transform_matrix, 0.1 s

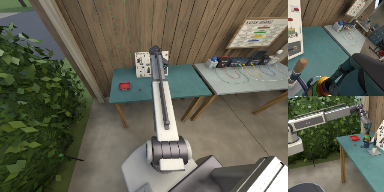R 652 -424 265, 0 0 -100, -18 -98 0, 4, tips 14 39 121, 23 59 122, 2 56 122, -8 29 65, -17 31 57. Base. Camera 22 133 826, 56 -31 -77, -48 -88 0
matrix: 0.984 -0.180 0.004 0.652 -0.180 -0.984 -0.003 -0.424 0.004 0.002 -1.000 0.265; gripper: 0.004; thumb: 0.014 0.039 0.121; index: 0.023 0.059 0.122; middle: 0.002 0.056 0.122; ring: -0.008 0.029 0.065; little: -0.017 0.031 0.057
base: 0.000 0.000 0.000

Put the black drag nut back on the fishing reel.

matrix: 0.984 -0.181 0.003 0.650 -0.181 -0.984 -0.002 -0.424 0.003 0.001 -1.000 0.265; thumb: 0.014 0.038 0.121; index: 0.023 0.059 0.121; middle: 0.006 0.057 0.123; ring: -0.009 0.029 0.065; little: -0.018 0.031 0.057
